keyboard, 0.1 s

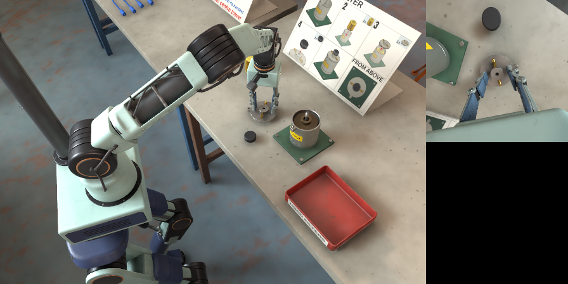R 76 955 848, 0 100 -1, -96 0 28, 52. Base. Camera 995, -8 80 59, 99 10 0

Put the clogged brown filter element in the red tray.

> r11 s1 i1 e1
